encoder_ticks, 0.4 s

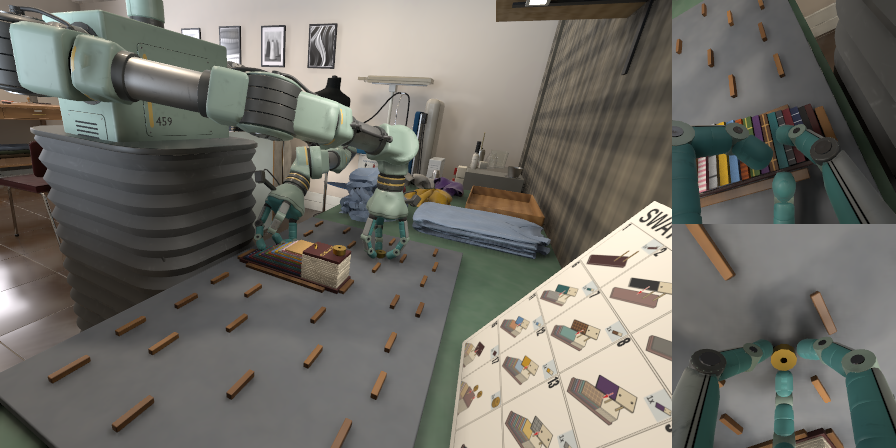R joints 84 -23 -106 40 -111 92 -85, 515 183 31, 0 0 -100, 50 -87 0, 28, tips 0 -21 147, 19 11 146, -19 11 146. L joints 52 48 -82 136 -132 52 -103, 303 17 50, 1 -75 -66, -99 -9 9, 9, tips 0 0 146, 16 -10 109, -16 -9 108. Torso joints 345. Base. Camera 693 -481 330, -39 86 -34, 90 44 8
3003,1786,847,2500,785,3100,1085,28,0,-21,147,19,11,146,-19,11,146,2635,2595,1112,3598,541,2637,881,9,0,0,146,16,-10,109,-16,-9,108,345,0,0,2048

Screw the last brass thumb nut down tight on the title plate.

3017,1791,851,2514,789,3109,1088,6,0,-14,147,14,8,146,-14,8,147,2630,2590,1104,3587,536,2644,880,16,0,9,151,16,-9,109,-16,-9,108,345,0,0,2048
